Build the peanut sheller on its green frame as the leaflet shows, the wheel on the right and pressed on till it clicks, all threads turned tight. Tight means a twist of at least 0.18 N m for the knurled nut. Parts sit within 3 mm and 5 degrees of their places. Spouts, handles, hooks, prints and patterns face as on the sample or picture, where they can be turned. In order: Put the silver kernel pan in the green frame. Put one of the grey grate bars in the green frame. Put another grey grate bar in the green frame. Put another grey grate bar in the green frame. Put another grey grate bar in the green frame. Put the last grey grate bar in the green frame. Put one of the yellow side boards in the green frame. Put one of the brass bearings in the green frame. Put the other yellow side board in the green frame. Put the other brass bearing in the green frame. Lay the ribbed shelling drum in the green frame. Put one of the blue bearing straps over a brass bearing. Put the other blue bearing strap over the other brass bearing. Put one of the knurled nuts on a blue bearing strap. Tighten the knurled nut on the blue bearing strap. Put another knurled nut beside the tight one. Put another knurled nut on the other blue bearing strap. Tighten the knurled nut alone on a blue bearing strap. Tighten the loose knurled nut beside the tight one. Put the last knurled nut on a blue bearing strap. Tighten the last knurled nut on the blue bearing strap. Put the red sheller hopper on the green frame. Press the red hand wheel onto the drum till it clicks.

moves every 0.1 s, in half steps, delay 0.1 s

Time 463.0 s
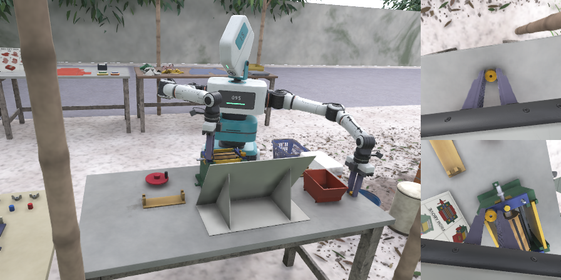C522 R509646558500600500533500594025e454582609 L680684558500600500530500405024e671605632

hold
hold
R500502500500498500510
R500502500500498500508
hold
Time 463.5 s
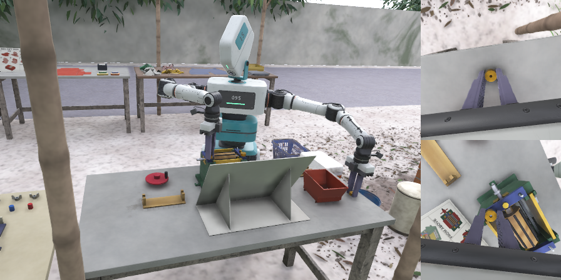C522 R509646558500600500543500590025e454581609 L680684558500600500530500405024e671605632

hold
hold
hold
R500498500500496500500
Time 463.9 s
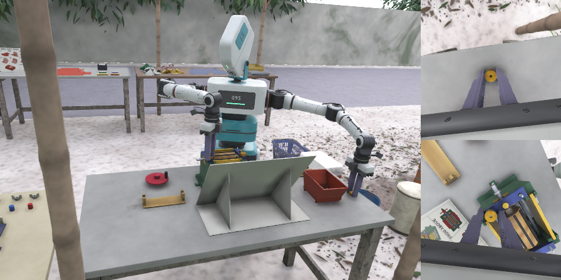C522 R509646558500600500542500591033e454581609 L680684558500600500530500405024e671605632

R500490500500480500500
R500482500500458500500
R500486500500428500500
R500496500500404500500
